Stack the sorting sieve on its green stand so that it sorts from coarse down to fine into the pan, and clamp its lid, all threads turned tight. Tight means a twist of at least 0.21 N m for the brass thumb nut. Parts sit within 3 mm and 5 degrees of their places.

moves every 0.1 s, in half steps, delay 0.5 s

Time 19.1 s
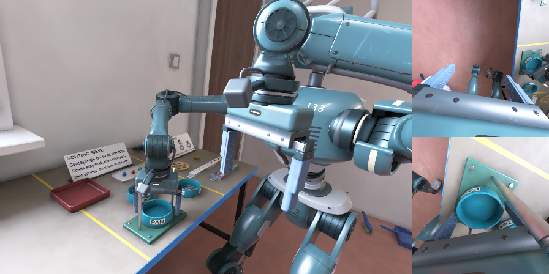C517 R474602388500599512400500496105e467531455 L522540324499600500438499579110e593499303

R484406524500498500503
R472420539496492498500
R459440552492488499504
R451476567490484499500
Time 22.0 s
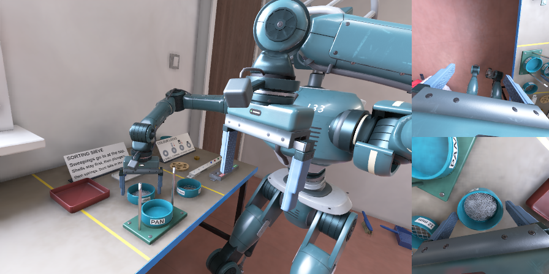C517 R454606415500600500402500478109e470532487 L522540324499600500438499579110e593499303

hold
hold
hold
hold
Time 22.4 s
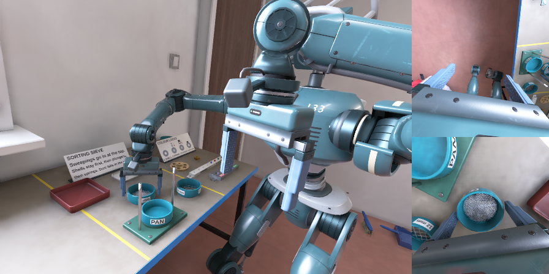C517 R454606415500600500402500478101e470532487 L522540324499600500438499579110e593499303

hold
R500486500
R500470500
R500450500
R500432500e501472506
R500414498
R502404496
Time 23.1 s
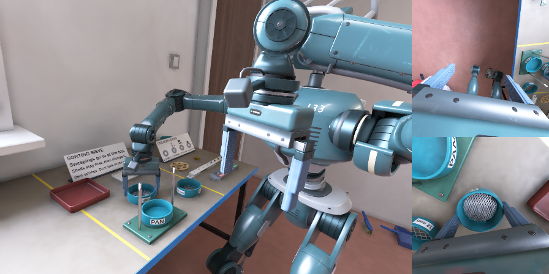C517 R454606415500600500402500478091e470532487 L522540324499600500438499579110e593499303

R511402487
R517404474
R526414459
R535424446e489464453
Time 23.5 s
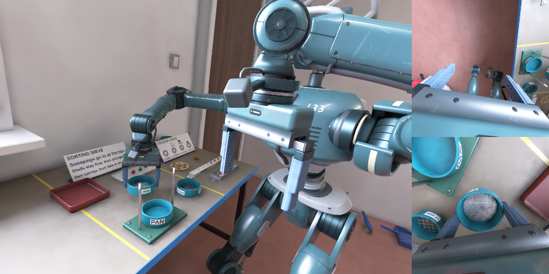C517 R454596415500600500402500478091e471528488 L522540324499600500438499579110e593499303

R544434437e490462443
R549448431
R551472426
R549498429
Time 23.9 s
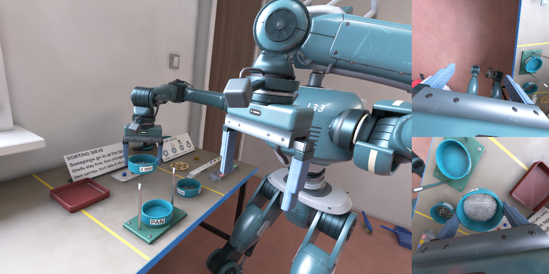C517 R456574413500600500402500478091e471522487 L522540324499600500438499579110e593499303

R535542450
R517578474
R507586491
R504576498
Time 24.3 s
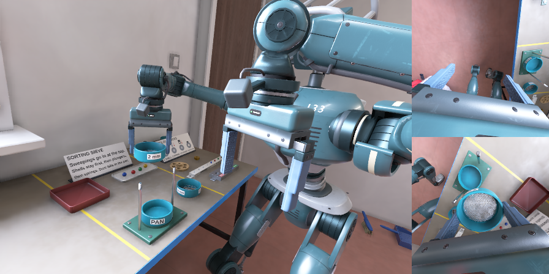C517 R466560399499600500402499478091e468514474 L522540324499600500438499579110e593499303

R500556500
R498536500
R498516502
R500504502
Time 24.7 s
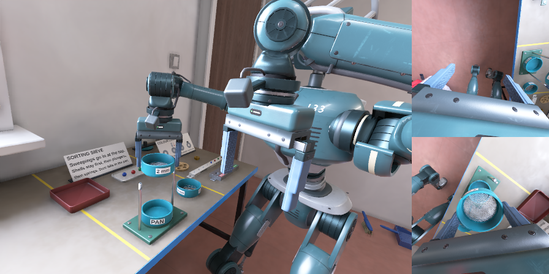C517 R474567388500600500402500478091e467516463 L522540324499600500438499579110e593499303

hold
hold
R500512500e500496500
R500526500
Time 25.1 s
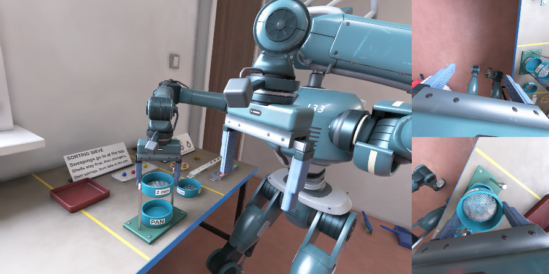C517 R474580388500600500402500478091e466522463 L522540324499600500438499579110e593499303

R500536500
R500540502
R502540502
R500538500
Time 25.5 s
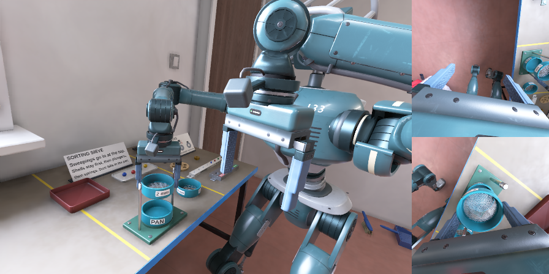C517 R474581388500600500402500478091e466523463 L522540324499600500438499579110e593499303

R500536500
R500530500
R500516500
hold
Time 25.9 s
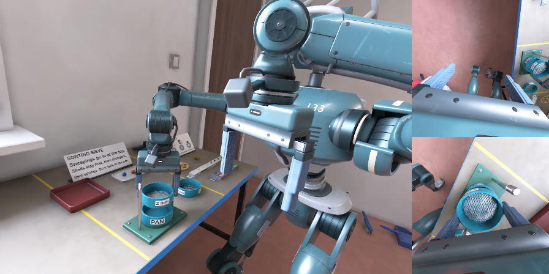C517 R474589388500600500402500478091e466525463 L522540324499600500438499579110e593499303

R500504500
hold
R500504500500500500514
R500502500
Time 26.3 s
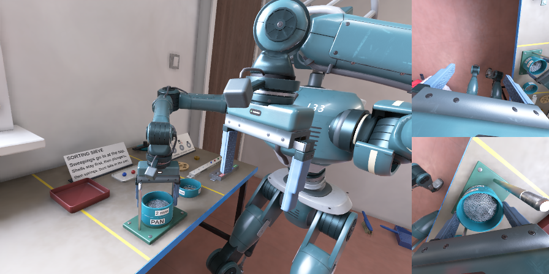C517 R474596388500600500402500478091e466528462 L522540324499600500438499579110e593499303

R500496500
R500480500
R500464500
R500442500
R500422500
R498406504
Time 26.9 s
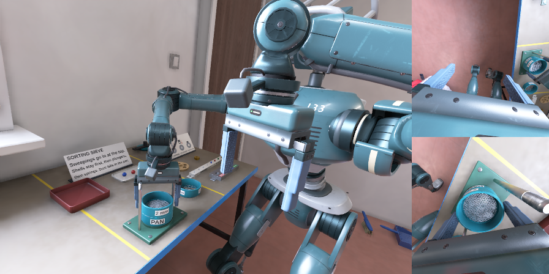C517 R474597388500600500402500478105e466528462 L522540324499600500438499579110e593499303

R497398514
R496408541e506460542
R493432569e511468567
R487464590
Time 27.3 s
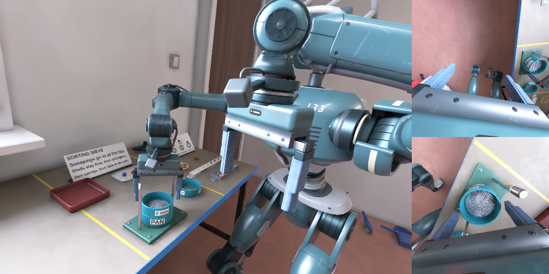C517 R474589388500600500402500478105e466525463 L522540324499600500438499579110e593499303

R487492604
R487506608
R487510608
R487512608
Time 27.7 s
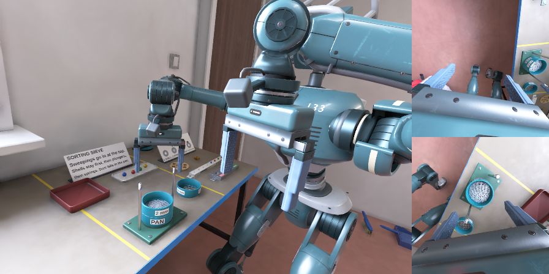C517 R473568392500600500402500478105e467517468 L522540324499600500438499579110e593498303

R487512608
R487512608
R487512608500500500503
R487512608
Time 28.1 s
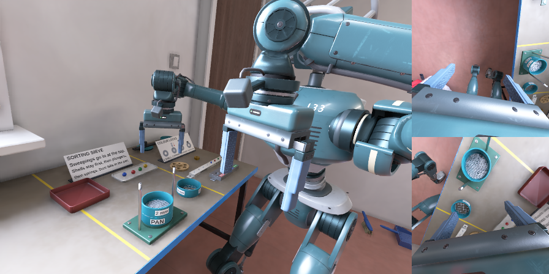C517 R470564414500600500402499478105e472518490 L522540324499600500438499579110e593499303

R487512608
R487512608502500500500
R485510608e575524547
R487510608e575526541
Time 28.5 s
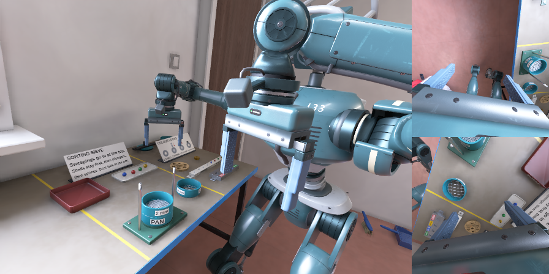C517 R467566438500600500402500478105e484523511 L522540324499600500438499579110e593499303

R487512606e568522531
R487512608
R487512610e558500520
R487510608e552490517
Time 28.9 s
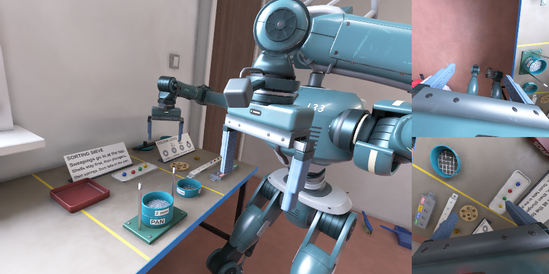C517 R464569462500600499402499478108e502528527 L522540324499600500438499579110e593499303

R487510608e539496510
R487510608e531502507
R487512608e527502505
R487512608e514504503
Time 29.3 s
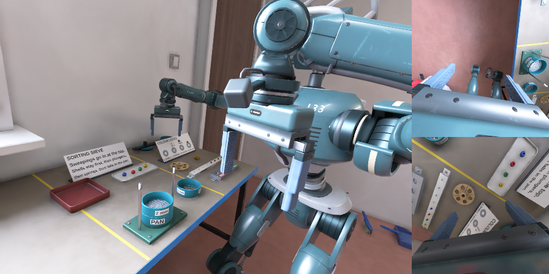C517 R461572489500600499402500478108e521533536 L522540324499600500438499579110e593499303

R487512608
R487512608
R485512608
R485510606e477500496
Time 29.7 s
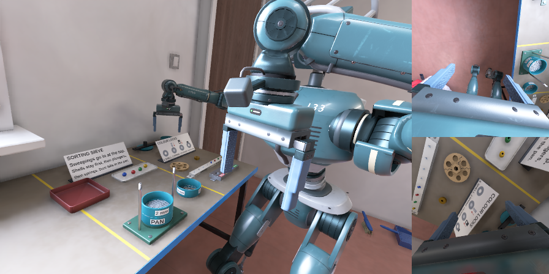C517 R457575513500600499402500478108e529533538 L522540324499600500438499579110e593499303

R485512606
R486524602
R488538596502500500500
R489556571
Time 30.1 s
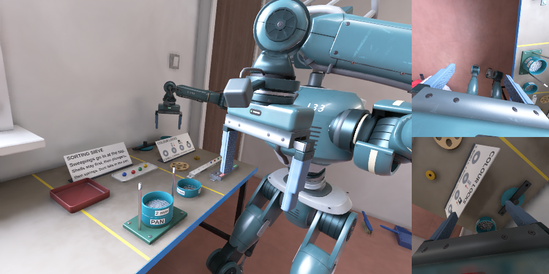C517 R455577535500600499402500478108e530532538 L522540324499600500438499579110e593499303

R491566545
R492556523
R497538506e490516497
R498520498
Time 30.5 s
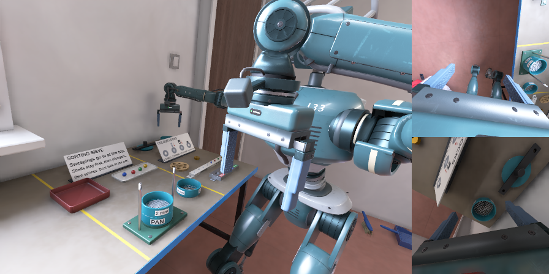C517 R452581558500600499402500478108e524531537 L522540324499600500438499579110e593498303

hold
R500500500
hold
R500502500
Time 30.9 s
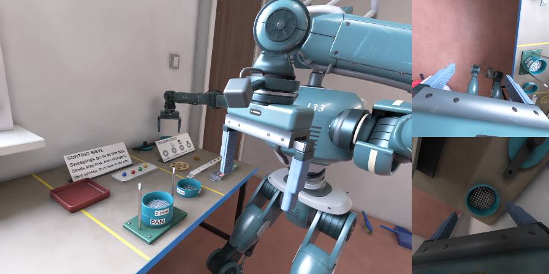C517 R450593570500600499402500478108e516532534 L522540324499600500438499579110e593499303

R496510498
R494520497
R494534497
R496542498
R498538498
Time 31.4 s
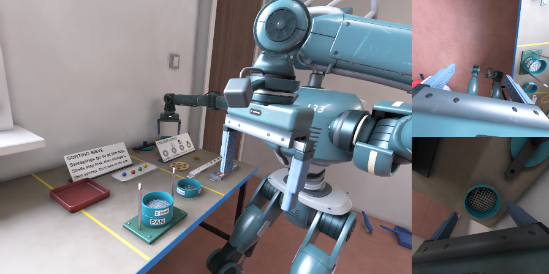C517 R450596570500600500402500478108e516534534 L522540324499600500438499579110e593499303

R500526498
R500514500
hold
hold
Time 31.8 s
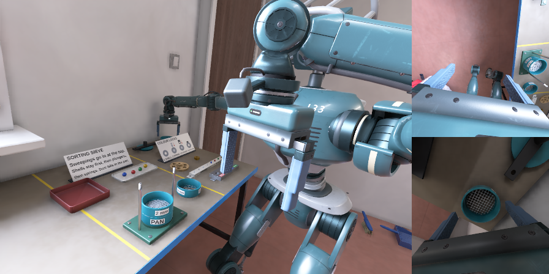C517 R449600569500600500402500478108e515535533 L522540324499600500438499579110e593499303

R500500500500500500478
hold
hold
hold
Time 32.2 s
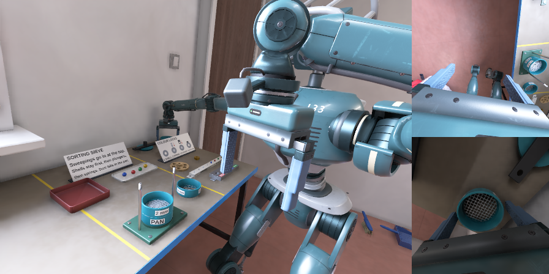C517 R449607569500600500402500478108e513536533 L522540324499600500438499579110e593499303

hold
hold
hold
hold
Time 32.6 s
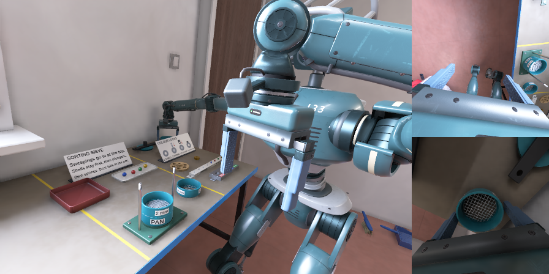C517 R449607569500600500402500478097e513536533 L522540324499600500438499579110e593499303

R500484500
R500466500
R500442500
R500422496e515484507
R502408480e523488510
R504408461
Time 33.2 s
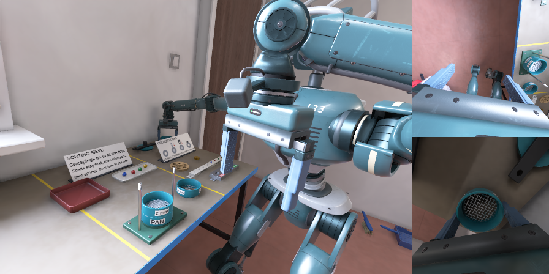C517 R449606569500600500402500478091e513536532 L522540324499600500438499579110e593499303

R508424437
R511444412
R514464398
R513478392e529506507
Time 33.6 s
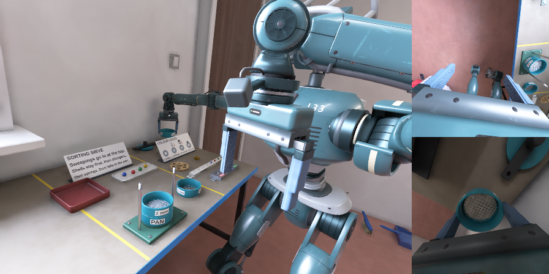C517 R449592568500600500402500478091e515533534 L522540324499600500438499579110e593499303

R513484390e521506504
R515484390e512494503
R515484388e504484502
R515488388e494496499
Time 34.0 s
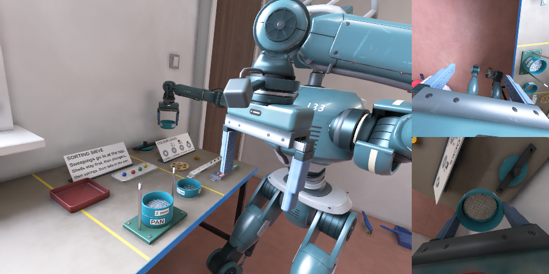C517 R451576553500600501402500478091e523531537 L522540324499600500438499579110e593498302

R513486388
R513486388e475506495
R515486390e463508490
R513484390e454504487
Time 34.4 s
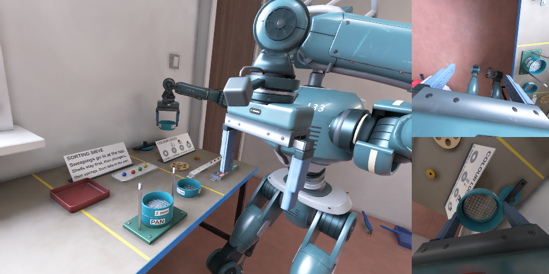C517 R454572529500600501402500478091e528530538 L522540324499600500438499579110e593498303

R513484390
R515484390
R515484390
R513484392
